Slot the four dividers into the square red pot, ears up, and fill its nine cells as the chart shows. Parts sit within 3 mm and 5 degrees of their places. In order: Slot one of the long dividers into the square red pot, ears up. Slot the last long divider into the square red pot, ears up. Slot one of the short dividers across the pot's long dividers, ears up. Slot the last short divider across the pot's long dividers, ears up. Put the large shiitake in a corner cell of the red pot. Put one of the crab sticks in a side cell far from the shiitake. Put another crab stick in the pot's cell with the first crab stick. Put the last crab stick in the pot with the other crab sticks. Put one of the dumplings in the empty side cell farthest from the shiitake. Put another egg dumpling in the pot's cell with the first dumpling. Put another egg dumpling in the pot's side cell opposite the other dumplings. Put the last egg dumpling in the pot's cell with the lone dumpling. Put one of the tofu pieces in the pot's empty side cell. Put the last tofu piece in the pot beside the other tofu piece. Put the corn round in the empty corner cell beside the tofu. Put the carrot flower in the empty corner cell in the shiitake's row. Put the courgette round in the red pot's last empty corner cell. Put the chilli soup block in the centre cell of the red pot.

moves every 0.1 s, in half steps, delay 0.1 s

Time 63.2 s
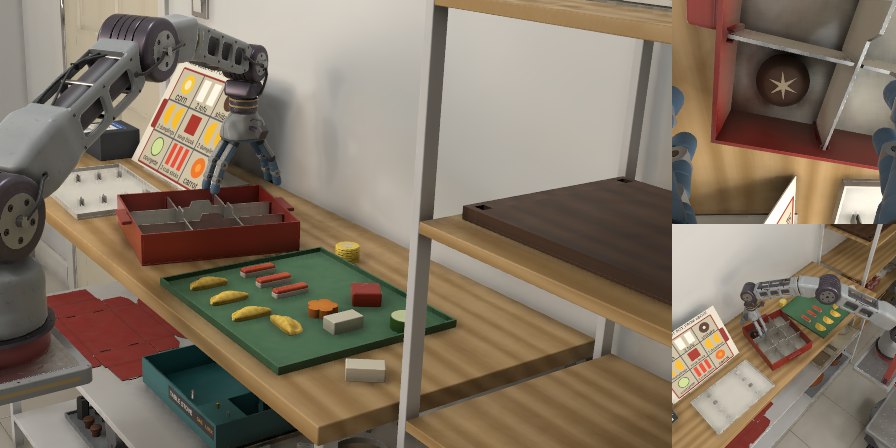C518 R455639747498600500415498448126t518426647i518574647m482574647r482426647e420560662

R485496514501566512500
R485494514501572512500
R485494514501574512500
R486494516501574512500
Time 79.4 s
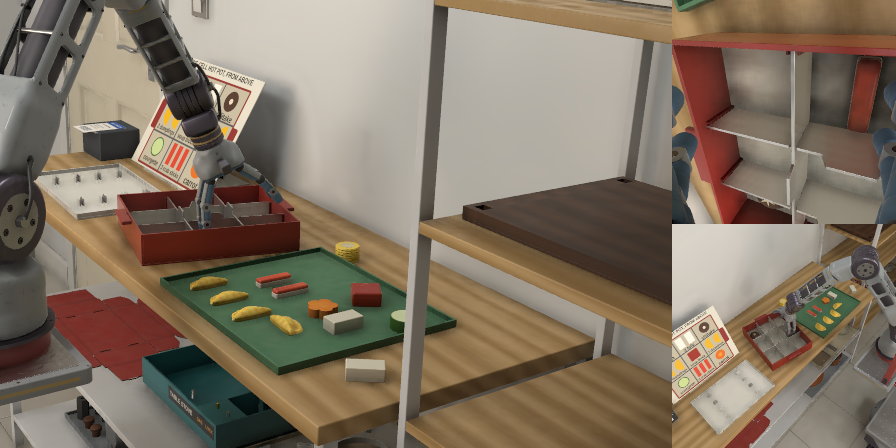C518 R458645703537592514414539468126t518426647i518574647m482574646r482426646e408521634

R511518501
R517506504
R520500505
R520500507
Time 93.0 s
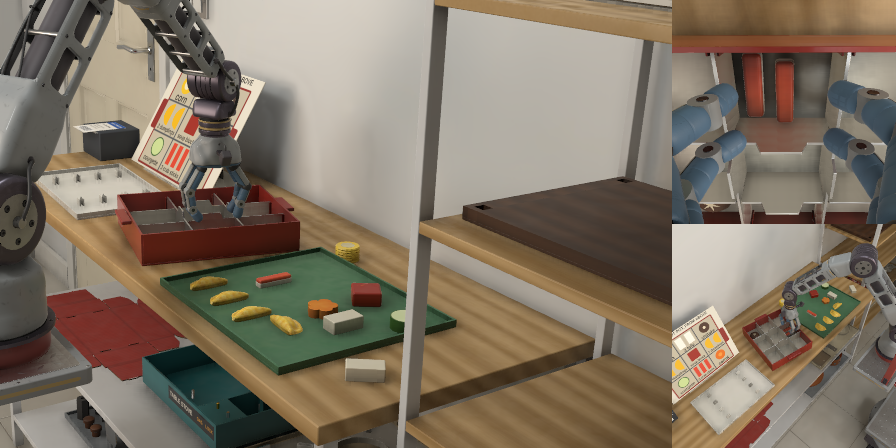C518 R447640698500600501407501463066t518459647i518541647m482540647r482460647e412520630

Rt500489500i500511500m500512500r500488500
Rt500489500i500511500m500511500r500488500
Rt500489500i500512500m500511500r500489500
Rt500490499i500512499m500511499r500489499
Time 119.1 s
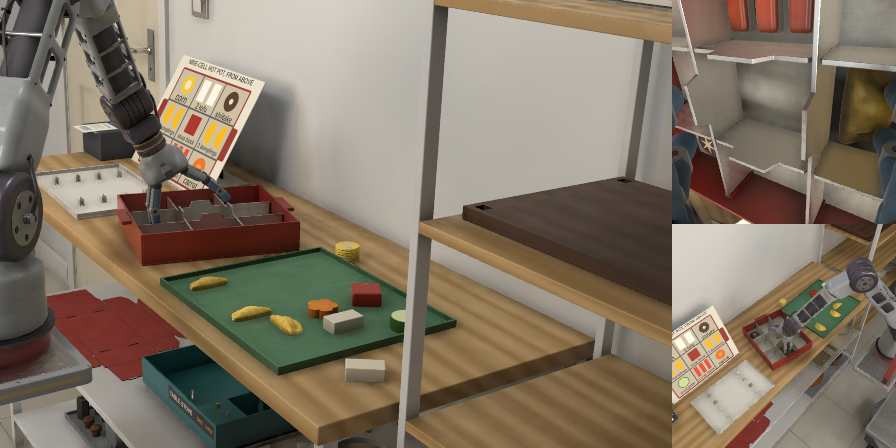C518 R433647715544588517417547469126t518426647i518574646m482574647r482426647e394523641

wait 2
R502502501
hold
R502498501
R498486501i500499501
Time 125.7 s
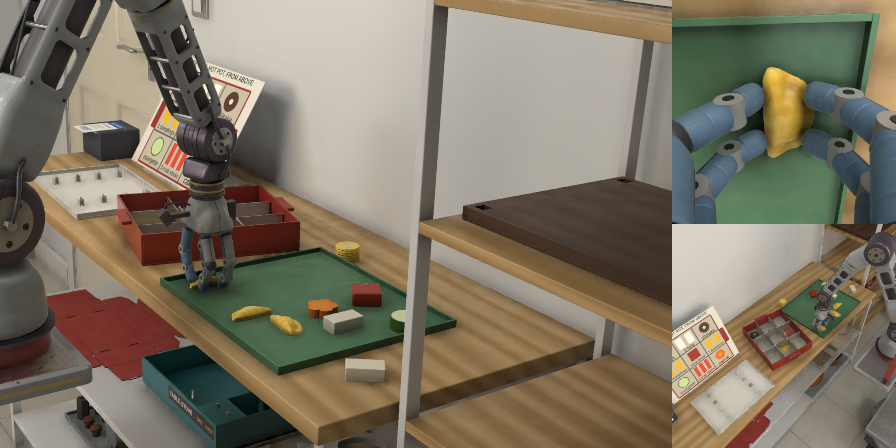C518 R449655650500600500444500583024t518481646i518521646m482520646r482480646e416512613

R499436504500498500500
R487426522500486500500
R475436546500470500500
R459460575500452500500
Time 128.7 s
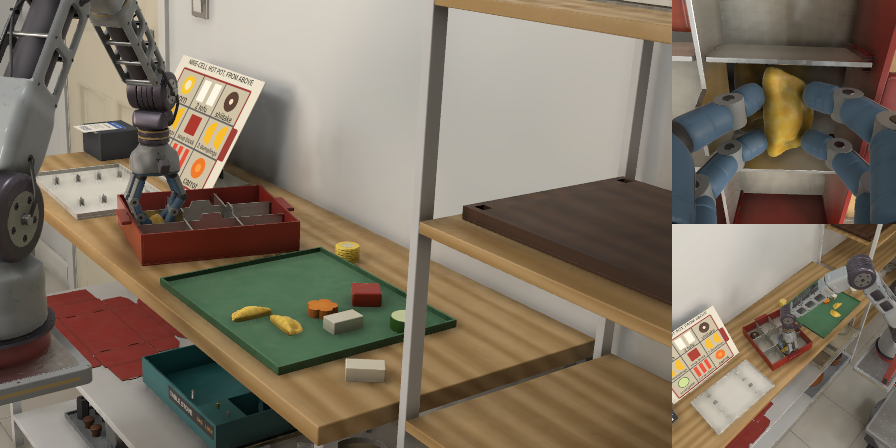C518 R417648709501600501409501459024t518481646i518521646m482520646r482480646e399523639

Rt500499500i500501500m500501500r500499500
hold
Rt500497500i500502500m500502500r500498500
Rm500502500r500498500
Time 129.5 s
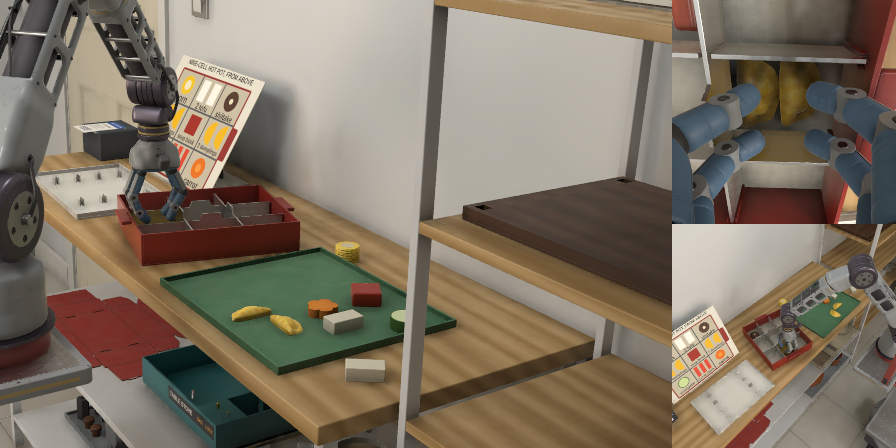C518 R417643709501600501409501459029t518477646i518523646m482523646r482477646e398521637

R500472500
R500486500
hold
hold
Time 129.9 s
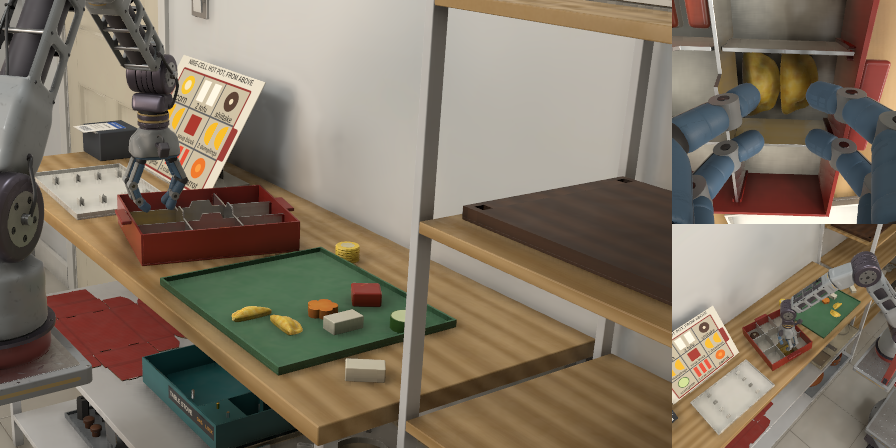C518 R417640709501600501409501459029t518477646i518523646m482523646r482477646e398520635

R500500500t500498500i500502500m500502500r500498500
Rt500494500i500506500m500505500r500495500
Rt500491500i500509500m500509500r500491500
Rt500490500i500511500m500511500r500489500
Rt500489500i500511500m500511500r500489500
Rt500489500i500511500m500511500r500489500
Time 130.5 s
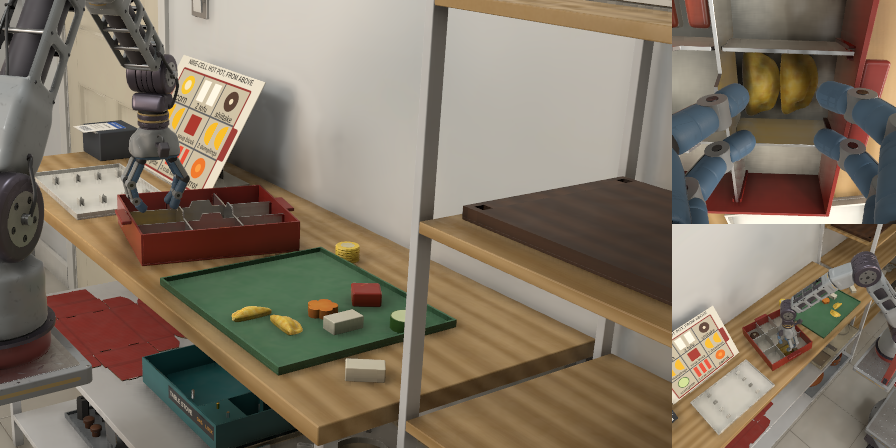C518 R417640709501600501409501459050t518467646i518533646m482533646r482467646e398520636

Rt500489500i500512500m500511500r500489500
Rt500489500i500512500m500512500r500488500
Rt500489500i500512500m500512500r500488500
Rt500489500i500511500m500512500r500488500
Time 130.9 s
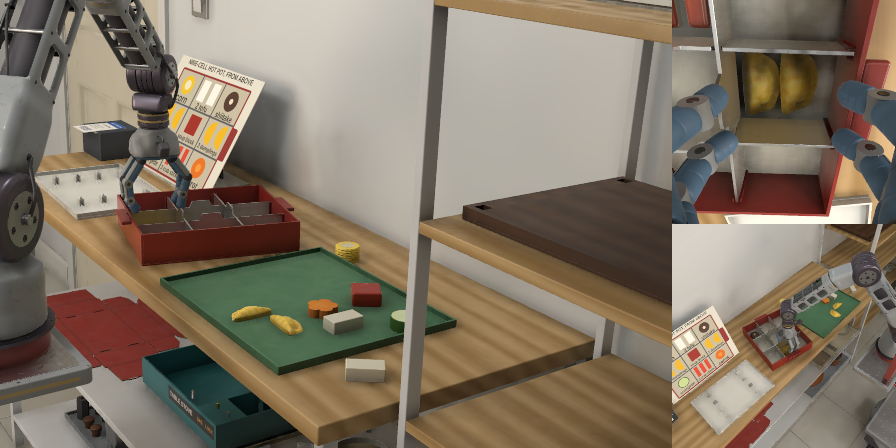C518 R417640709501600501409501459075t518454646i518545646m482545646r482455647e398520636

Rt500490500i500511500m500511500r500489500
Rt500489500i500511500m500511500r500489500
Rt500489500i500511500m500511500r500489500
Rt500491501i500511500m500511500r500489500
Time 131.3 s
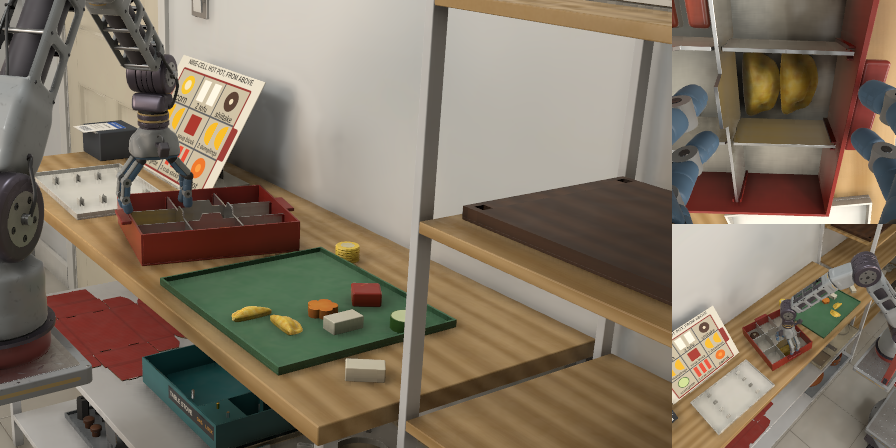C518 R417640709501600501409501459103t518440647i518559647m482559647r482441647e398520636

Rt500491500i500511500m500511500r500489500
R493496498498500507500t500494500
R483490492494500516500t500496500
R476486488490502523500i500501500
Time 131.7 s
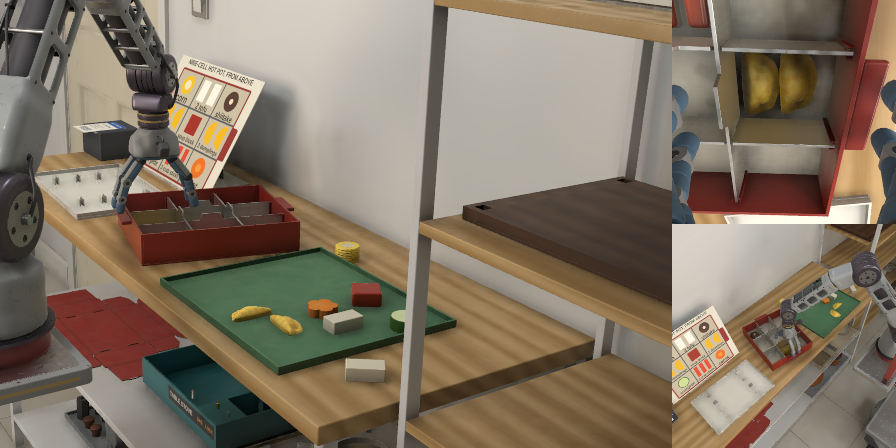C518 R416639709498600500409498459126t518427647i518574646m482574646r482426647e398520635

R472484487488502526500
R472484487488502526500
R470484487488502526500
R472486487488504526500
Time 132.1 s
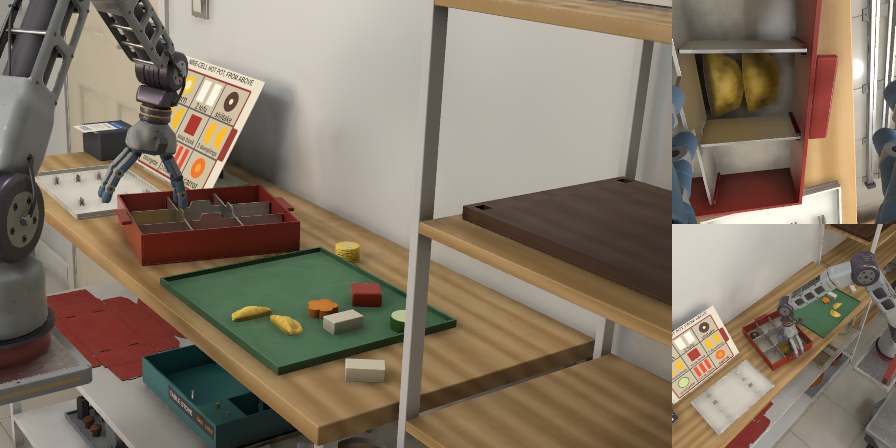C518 R410636706483598493410481461126t518426647i518574646m482574647r482426647e400520636

R472488487489504528500
R479510489490502523500
R486538493
R493556498
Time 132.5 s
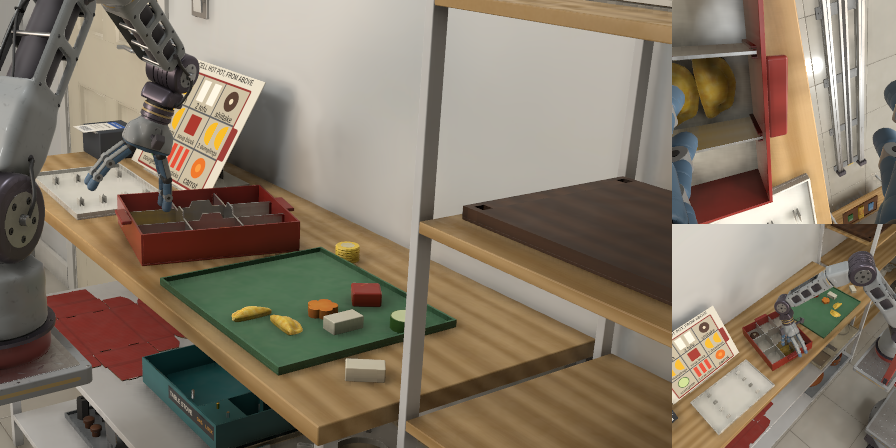C518 R405635703466593486414463465126t518426647i518574646m482574647r482426647e402522638

R498554499
R499544498
R495530497
R494514500500502500500
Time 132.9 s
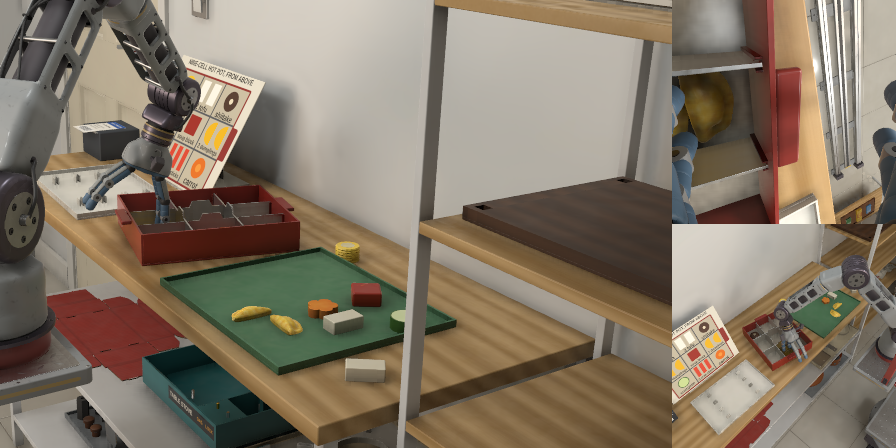C518 R404646703464592485415461465126t518426647i518574646m482574647r482426647e404527643

R492506502
R493500504500504500500
R491500504
R493500504501502502500
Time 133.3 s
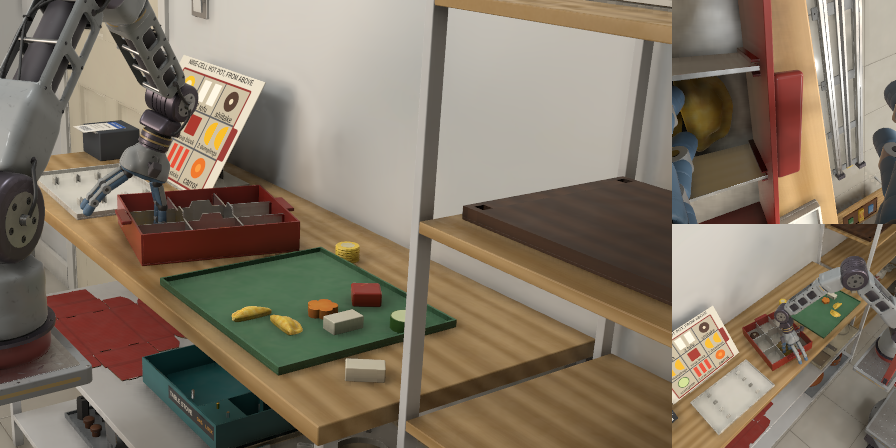C518 R402647703464592486414461467126t518426647i518574646m482574647r482426647e403527643

Rt500500499
hold
hold
hold
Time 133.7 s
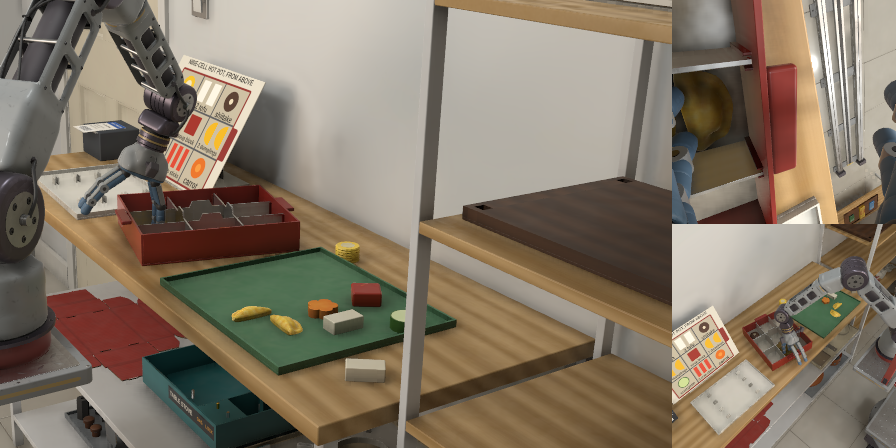C518 R401647703463592486414461467126t518426646i518574646m482574647r482426647e403527643

R498500499t500500501
hold
R498500499
hold
R500490500
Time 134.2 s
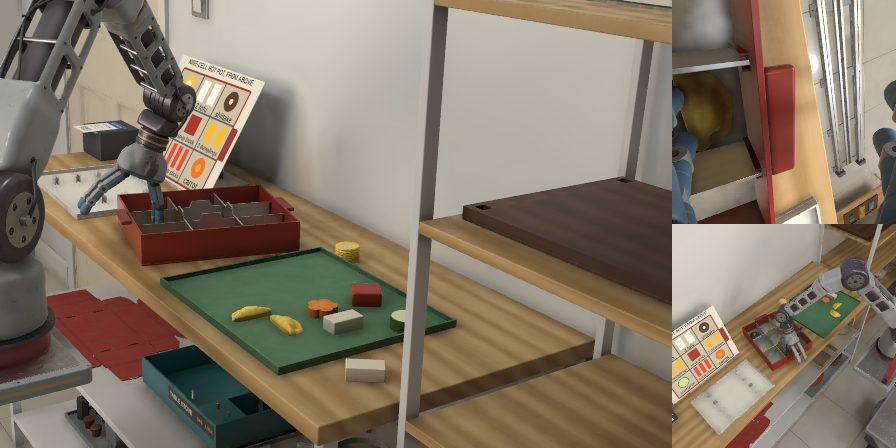C518 R401647703463592486414461467126t518426647i518574646m482574647r482426647e403527643

R502474501
R502452501
R502438501
R500442500
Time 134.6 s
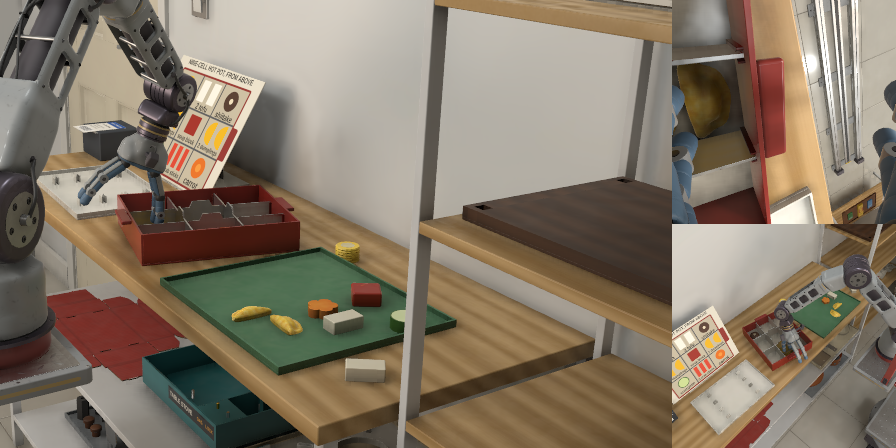C518 R401640703463592486414461467126t518426647i518574646m482574647r482426647e402525641

R500456500
R500478500
R500490500
hold
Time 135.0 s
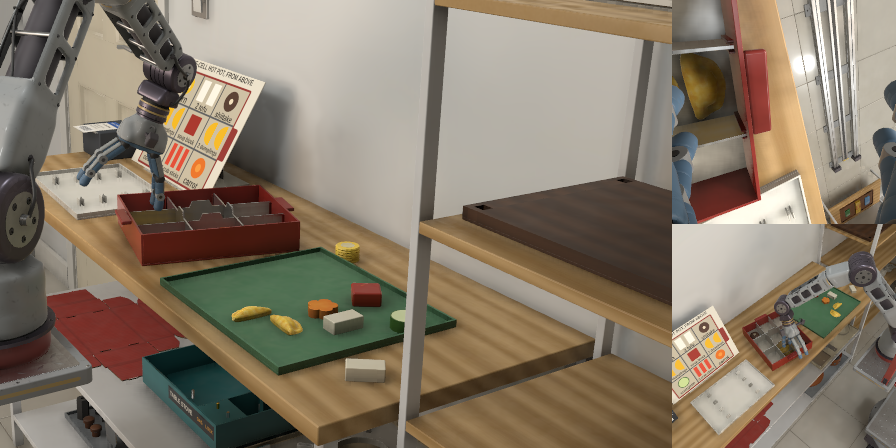C518 R401633703463592486414461467126t518426647i518574646m482574647r482426647e401522637

hold
R511502487499512498500t500504500i500496500m500496500r500503500
R525502471499526496500t500507500i500493500m500493500r500507500
R544502447498546492500t500509500i500490500m500491500r500509500
R559504431496562491500t500510500i500490500m500490500r500510500
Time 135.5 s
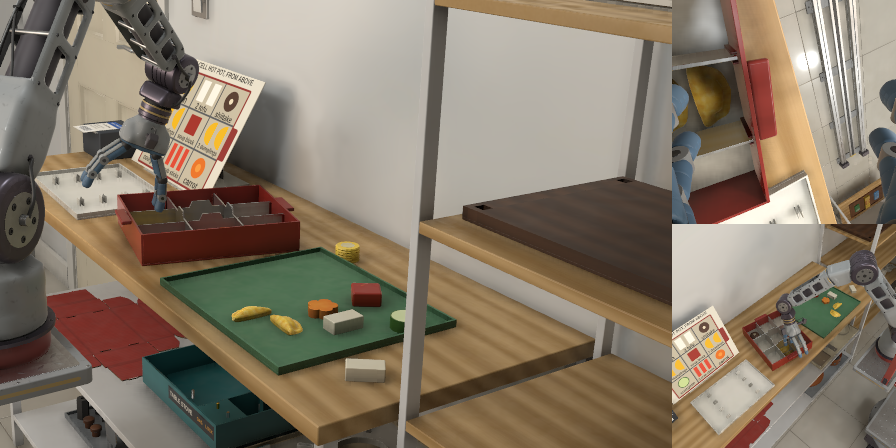C518 R405633700464593490410462478121t518432647i518568647m482568647r482432647e403518632

R568506418496570491500t500508500i500490500m500490500r500510500
R571506415496572491500t500506500i500490500m500489500r500510500
R571504415495574489500t500505499i500489500m500489500r500510499
R571504415495574489500t500506499i500489500m500489500r500510499
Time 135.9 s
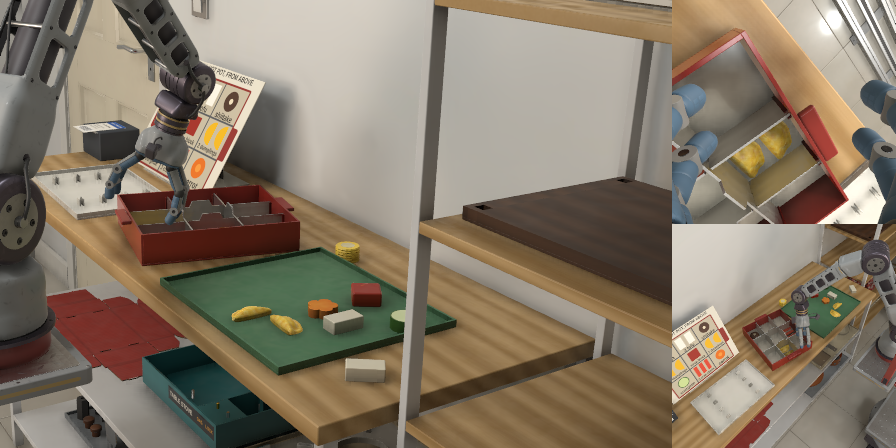C518 R418634684468595504408468524097t518442647i518555647m482555647r482444647e406511617

R572506417495574489500t500507500i500489500m500489500r500510500
R572506417495574489500t500508500i500489500m500489500r500510500
R570506418495574487500t500508500i500488500m500489500r500511500
R570506418495572489500t500508500i500488500m500489500r500512500
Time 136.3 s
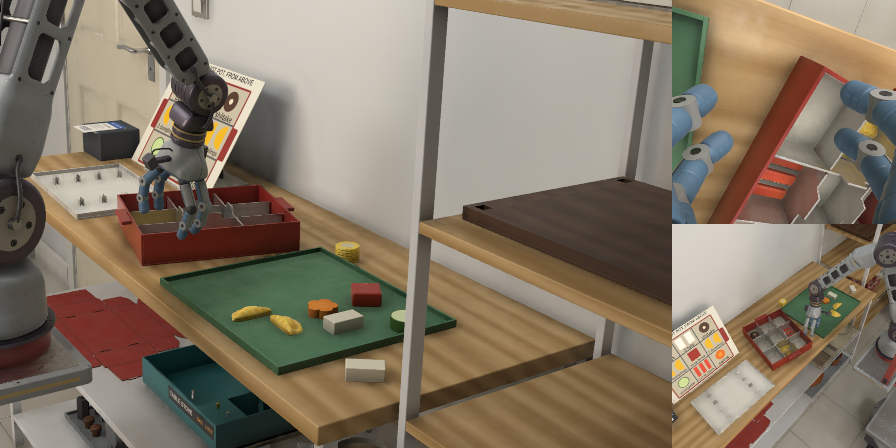C518 R433635667480597515432475568074t518451647i518542647m482542647r482457647e406506604

R570506418492572492500t500508500i500488500m500488500r500512500
R572506417491574496500t500508500i500495500m500495500r500511500
R572506419489574499500t500509500i500495500m500495500r500505500
R572506419488574501500t500510500m500496500r500504500
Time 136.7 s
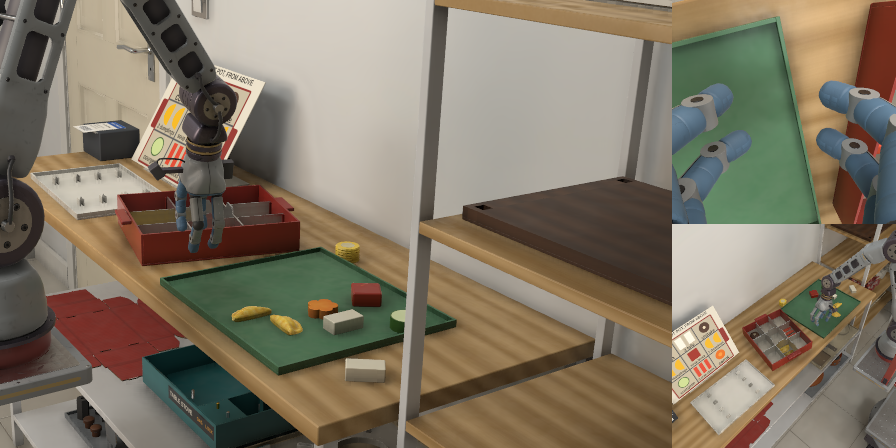C518 R446636653492598517468481593054t518460647i518531647m482531647r482469647e406504598

R572506419486574502500t500501500m500497500
R572506419488574501500t500508498i500485496m500485496r500515496
R572506419488574503500t500502500i500499500m500499500r500501500
R573506421488574503500t500505500
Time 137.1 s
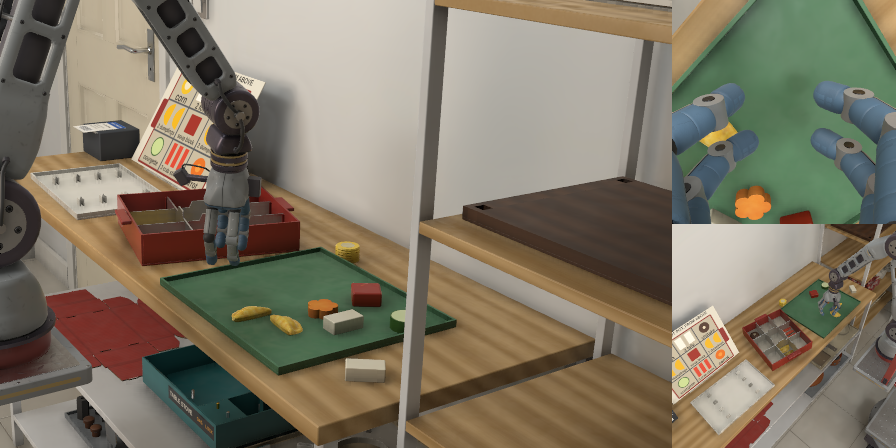C518 R463638634499599512525489596036t518470646i518522645m482521645r482479645e412504592

R575506421486572504500
R573506421486572504500
R568506427488568503500
R560504435490562501500r500499500
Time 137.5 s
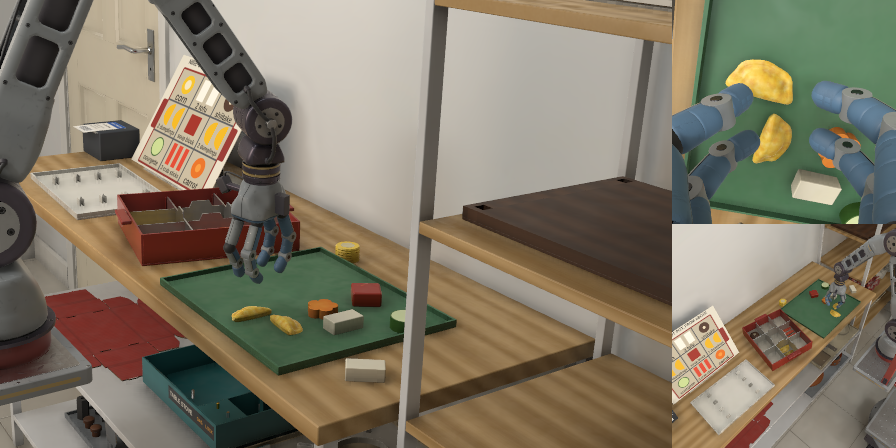C518 R475639620499600505565496576038t518473646i518527647m482526647r482474647e418506590

R543504452492544500500
R525502471494526500500
R512500489
hold
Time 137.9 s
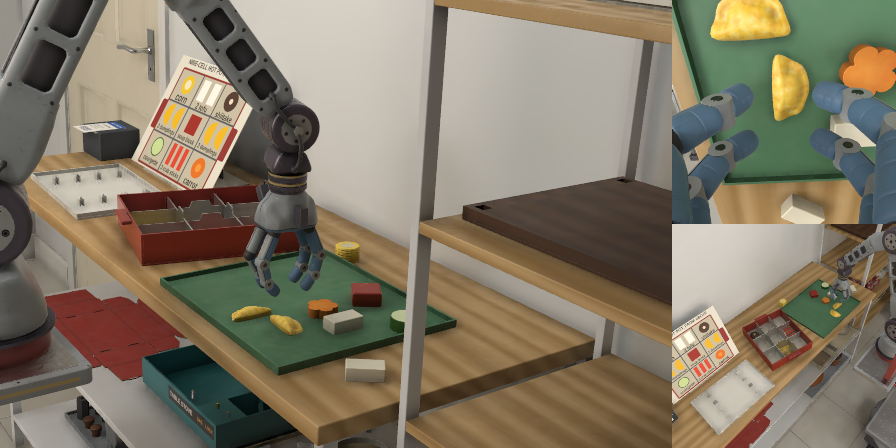C518 R485640609499600500586500551038t518473646i518527647m482527647r482473647e424508588

R500500500500500500500
hold
hold
R501522502
R501542502
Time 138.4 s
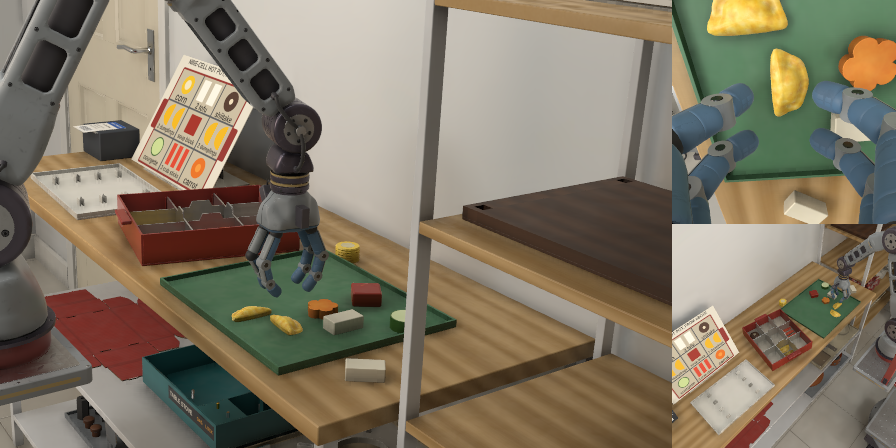C518 R485640609500600500586500550038t518473646i518527647m482527647r482473647e425508588

R501554502
R500548500
R502544499
R502534499
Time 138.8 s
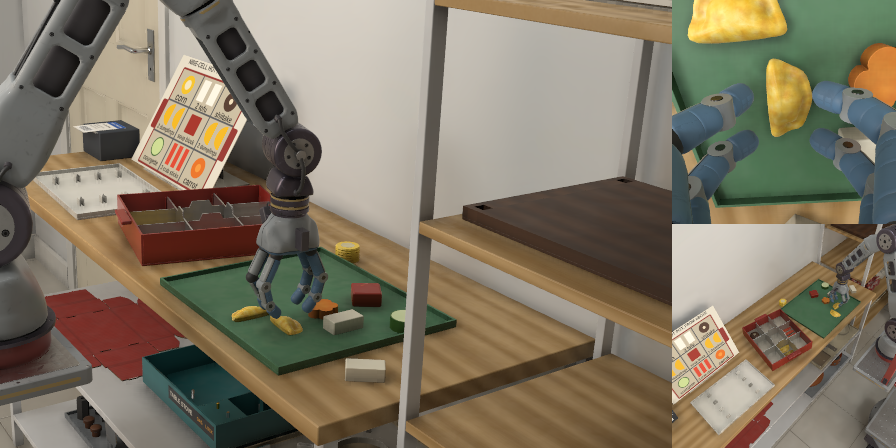C518 R485651609499600500586501550038t518473646i518527647m482527647r482473647e432512590

R500530500
R498526501
R498518501
R500506500
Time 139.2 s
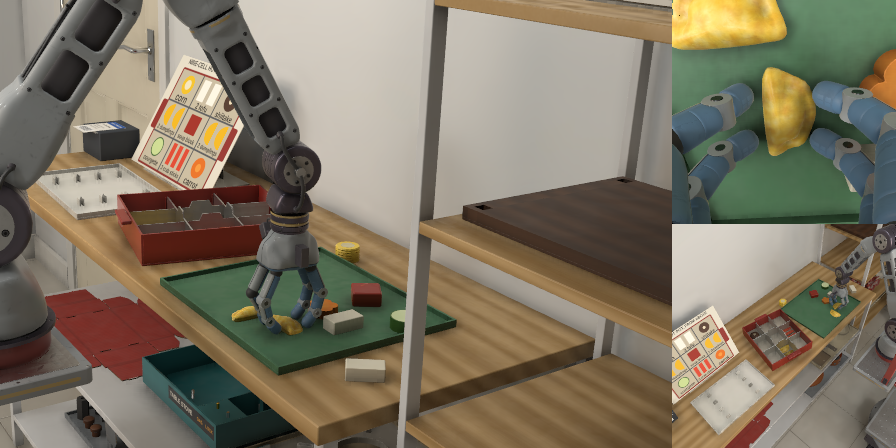C518 R485656609500600500586500550038t518473646i518527647m482526647r482473647e435515592

Rm500501500
hold
Ri500501500
Rt500503500i500497500m500497500r500504500
Rt500506500i500493500m500493500r500507500
R500504500t500509500i500490500m500490500r500510500
Rt500510500i500490500m500490500r500510500
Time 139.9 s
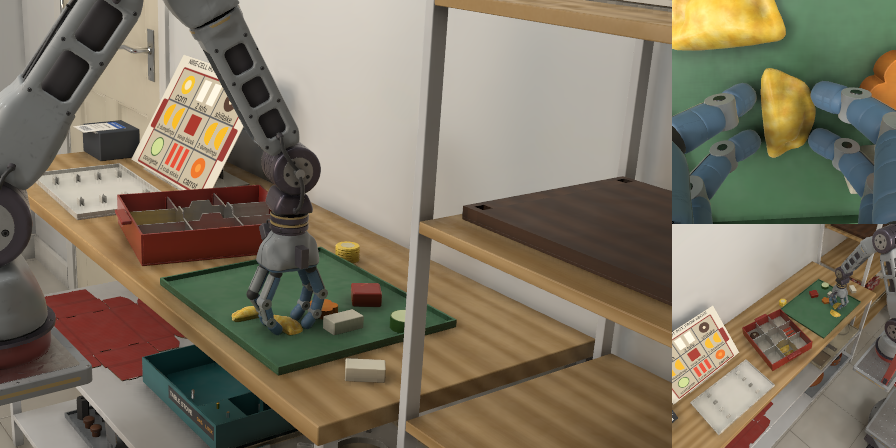C518 R485656609500600500586500550030t518477646i518523646m482523646r482477647e435515592

Rt500502499i500496499m500496499r500505499
Rr500504498
hold
hold
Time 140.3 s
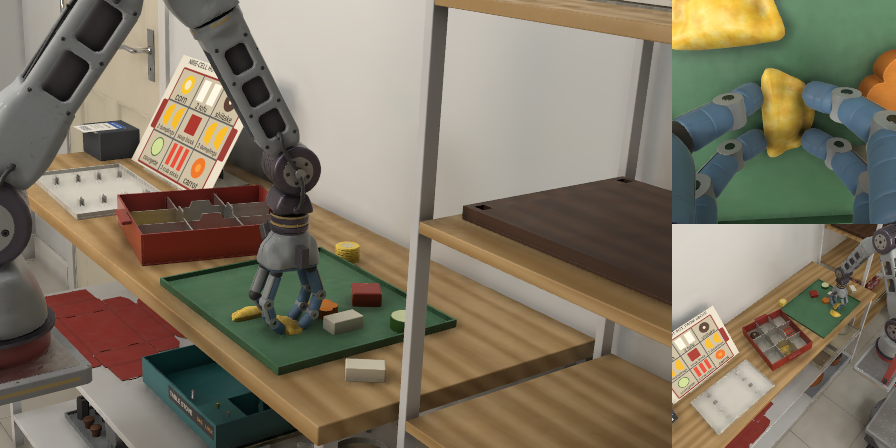C518 R486656609500600500586500550025t518480646i518520646m482520647r482480647e435515592

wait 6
R498500499
R498492499
R500474500
R500450500
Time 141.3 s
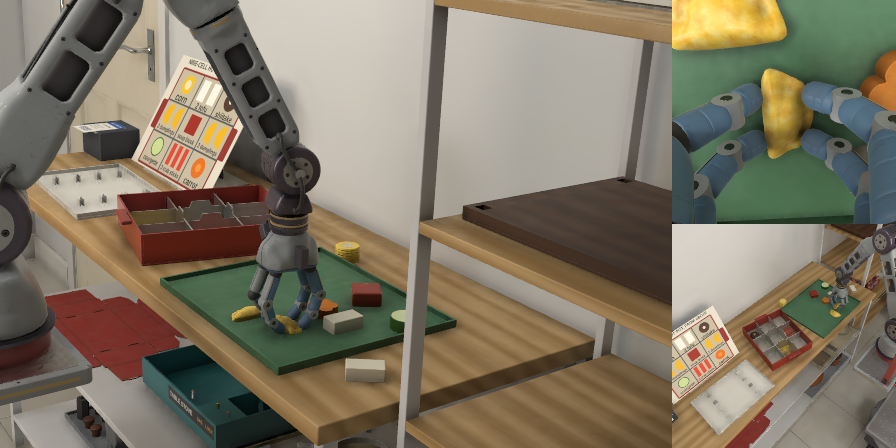C518 R485655609500600500586500550024t518480646i518520646m482520646r482480646e434514591

R500434508500496500500
R497430521500488500500
R493444545500470500500
R488466571500448500500
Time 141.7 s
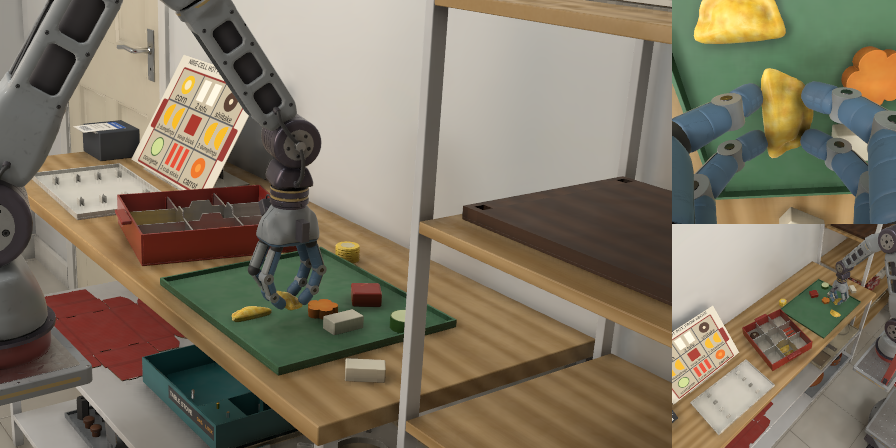C518 R485642612500600500583500555024t518480646i518520646m482520646r482480646e425509590

R482488591500432500500
R482498600500426500500
R481500602500424500500
R483500602501424502500
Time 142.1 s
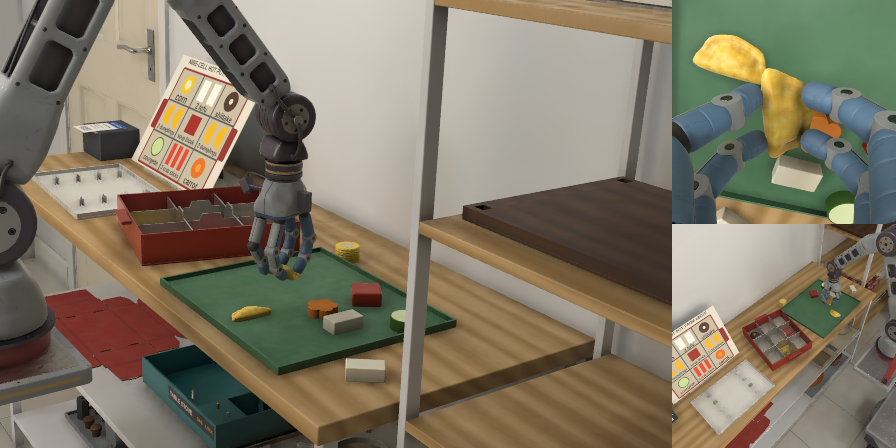C518 R482639630500600499550500587024t518480646i518520646m482520646r482480646e423510598

R480500600501426502500
R483502602502426499500
R481500602502426499500
R481500602500426500500
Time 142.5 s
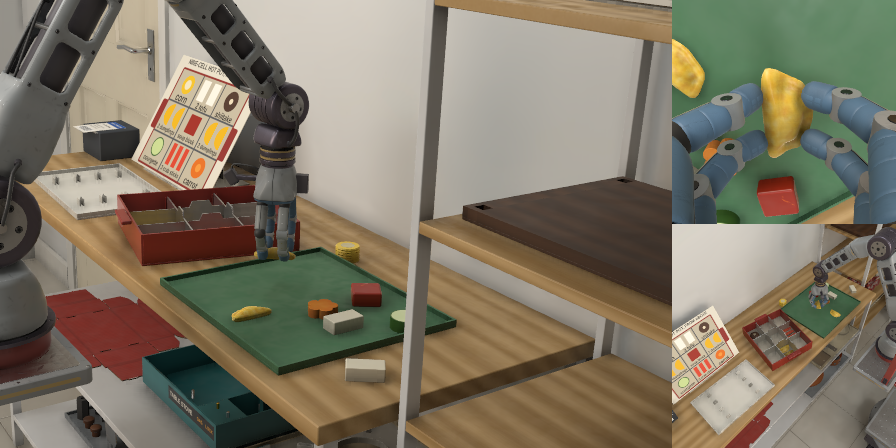C518 R478639651501600499499501600024t518480646i518520646m482520646r482480646e423513608

R481500602501426502500
R481500602502426501500
R483500602502426499500
R481500602502426499500
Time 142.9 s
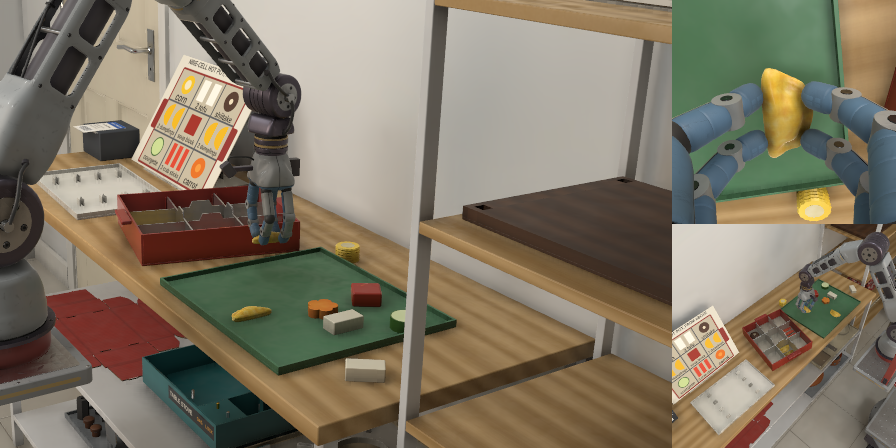C518 R474639671500600500449500586024t518480646i518520646m482520646r482480646e423518619

R481502604500426500500
R481500602500426500500
R483500602500426500500
R483500602502426501500
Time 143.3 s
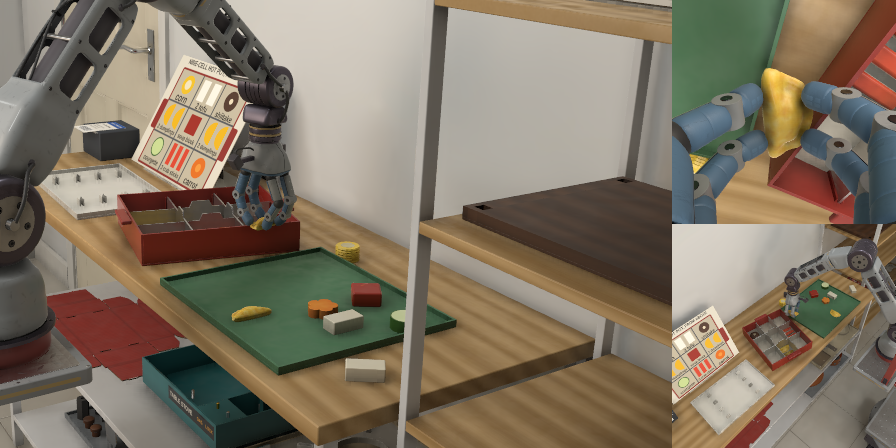C518 R470639692501600499413501550024t518480646i518520646m482520646r482480646e423525631

R483500602502426501500
R481500602502426499500
R482500600500428500500
R483500593500432500500
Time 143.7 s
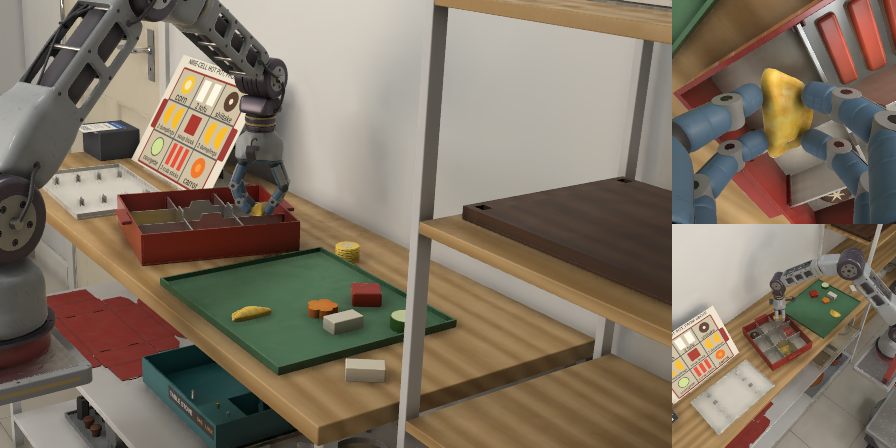C518 R467639713500600500400500500024t518480646i518520646m482520646r482480646e423535642

R486500574502446499500
R490500550502464499500
R496500526502482499500
R499502511500492500500
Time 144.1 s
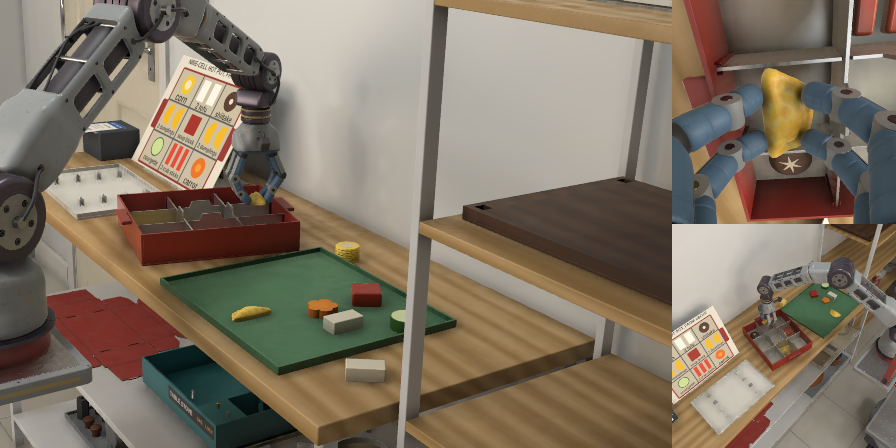C518 R464639725500600500405500468024t518480646i518520646m482520646r482480646e422541648

hold
R500500500m500497499r500502499
hold
R500502500
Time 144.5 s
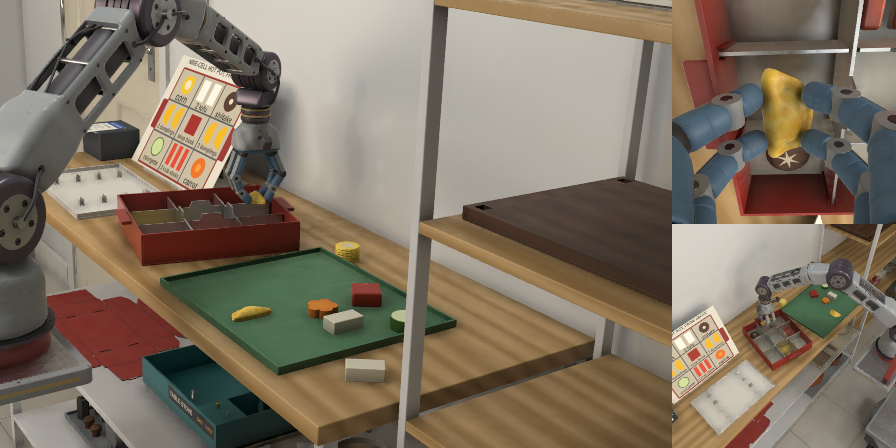C518 R464639727500600500406500465024t518480646i518519646m482519646r482480646e422542649

R500520500500496500500
R500538500500492500500
R500544500r500503500
R500534500
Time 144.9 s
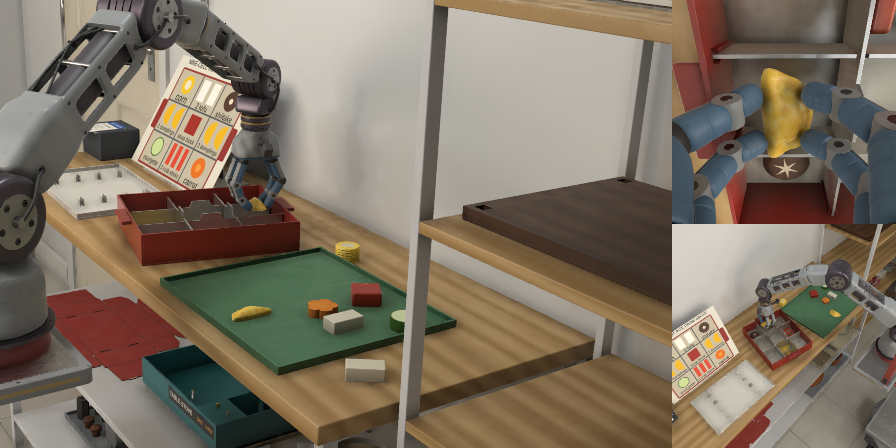C518 R464644727500600500408500462024t518480646i518519646m482519646r482480646e423543650

R500518500
hold
hold
R500500500500498500500t500501500
Rr500503499
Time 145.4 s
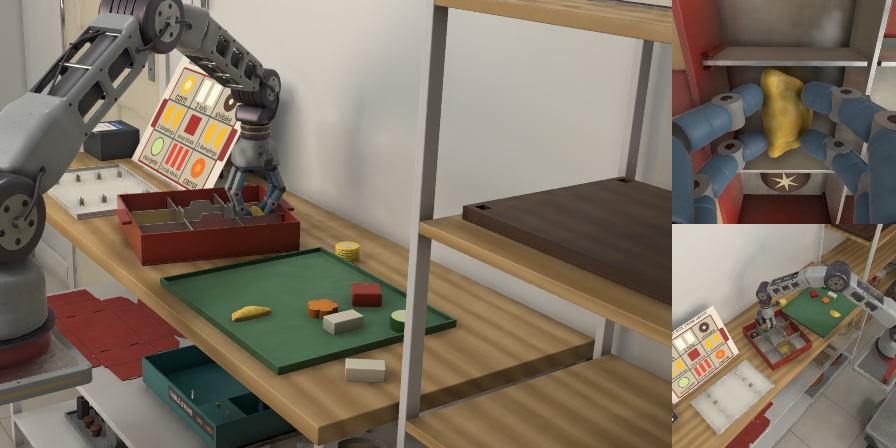C518 R464648727500600500408500461024t518480646i518519646m482519646r482480646e423545651

hold
hold
Ri500499500m500499500r500501500
Rt500499500i500499500m500499500r500500501
R500490500i500501500m500501500r500499500
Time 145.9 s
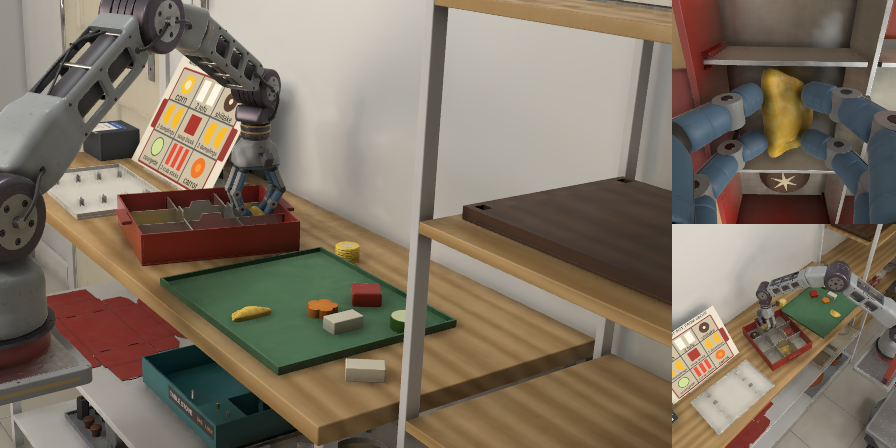C518 R464648727500600500408500461024t518480646i518520646m482520646r482480646e423545651

R500474500t500499500
R500462500t500499500i500503500m500503500r500498499
R500462500r500497500
R500472500t500499500
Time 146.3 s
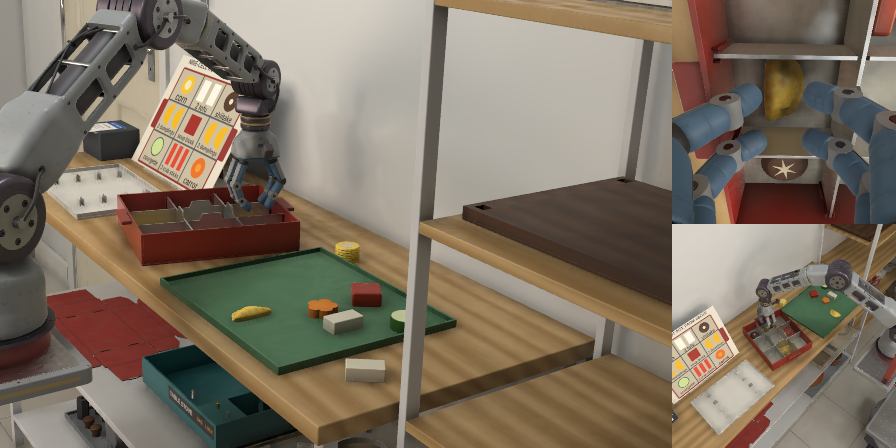C518 R464641727501600500408501461028t518478646i518522646m482522646r482478646e423543649

R500486500m500502500
Ri500501500
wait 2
Rt500496500i500504500m500503500r500496500
Rt500492500i500507500m500507500r500493500
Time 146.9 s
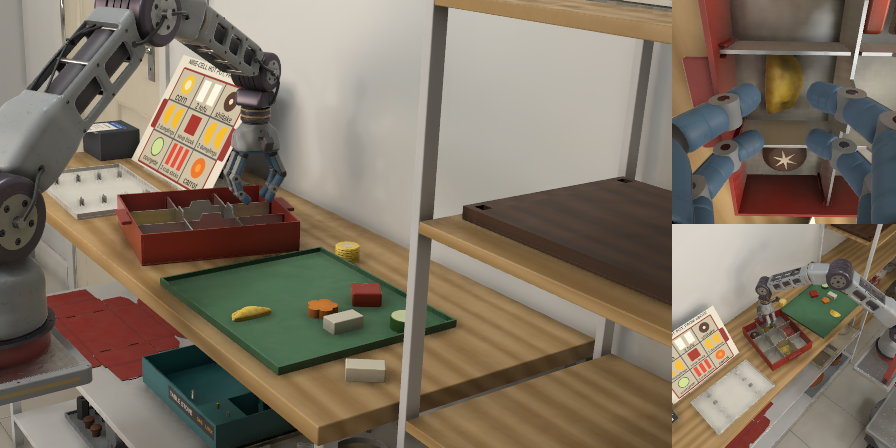C518 R464640727500600500408500461029t518478646i518523646m482523646r482477646e422542649

Rt500490500i500510500m500510500r500490500
Rt500489500i500511500m500511500r500489500
Rt500489500i500512500m500511500r500489500
Rt500489500i500512500m500512500r500489500
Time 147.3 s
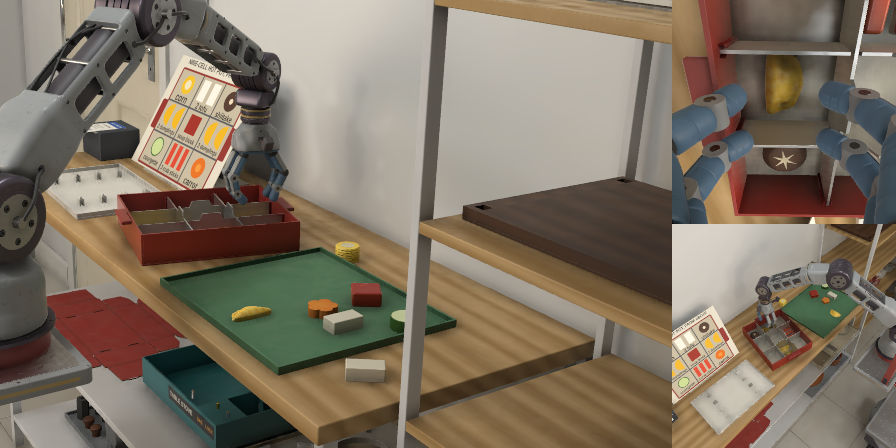C518 R464640727500600500408500461053t518465646i518534646m482534646r482466647e422542649

Rt500489500i500512500m500512500r500488500
Rt500489500i500511500m500512500r500488500
Rt500489500i500511500m500511500r500488500
Rt500489500i500511500m500511500r500489500
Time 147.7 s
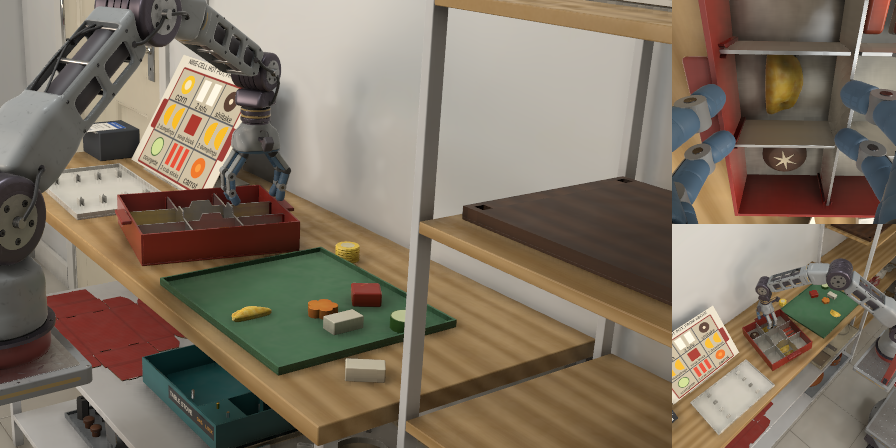C518 R464640727500600500408500461079t518452646i518547646m482547646r482453647e422542649

Rt500489500i500512500m500511500r500489500
Rt500489500i500512500m500511500r500489500
Rt500490500i500511500m500511500r500489500
Rt500489500i500511500m500511500r500489500
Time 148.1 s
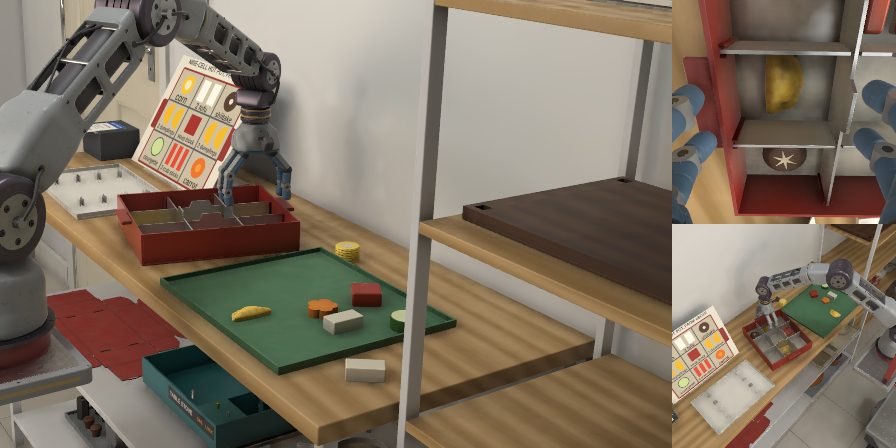C518 R464640727500600500408500461111t518436646i518563647m482563647r482437647e422542649

Rt500491500i500509500m500510500r500491500
R509494502504502491500t500495500
R520488505508504482500m500502500r500498500
R525482508510506475500
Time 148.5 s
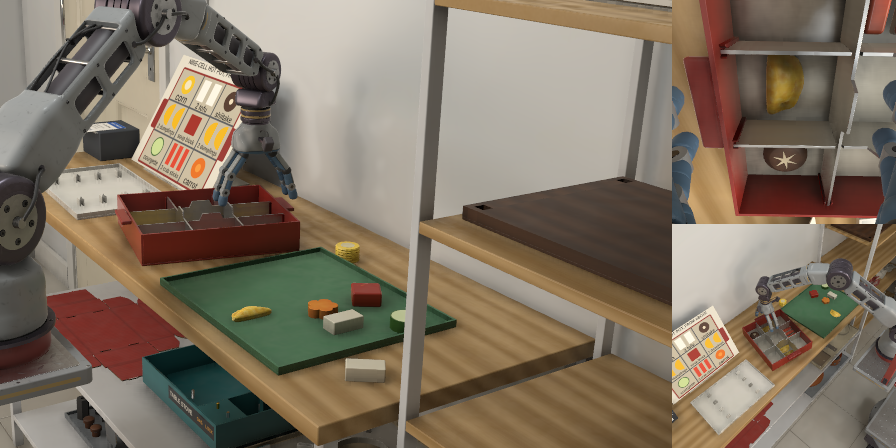C518 R465639727504600502408505462126t518426646i518574647m482575647r482426647e421540648

R527484508509508473500
R526482506511508470500
R526484506511506472500
R524490506509504473500
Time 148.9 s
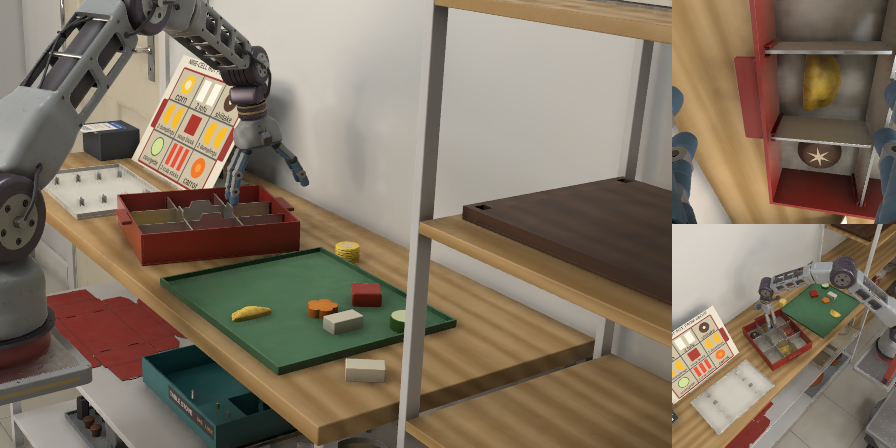C518 R471636728523597508409525467126t518426646i518574647m482574647r482426647e418536646

R525500508510506475500
R516528506506504482500
R507554502
R500564500
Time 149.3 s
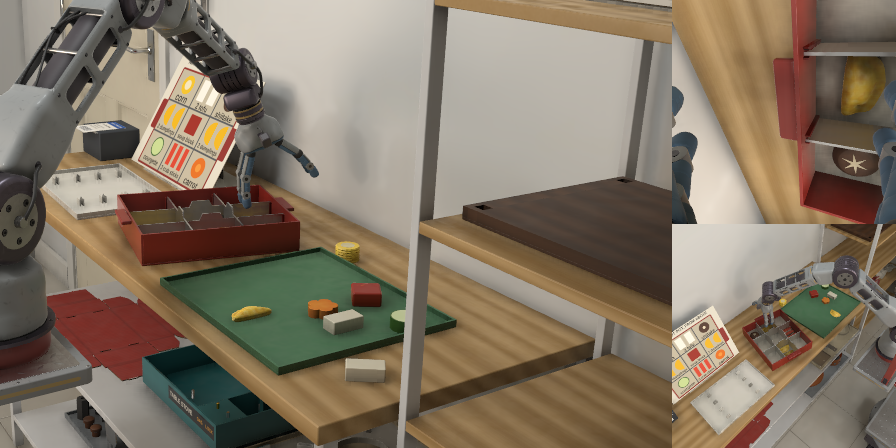C518 R476638730537592512412539471126t518426646i518574647m482574647r482426647e417537647

R500552500
R504536501
R509520504502498499500
R512508507
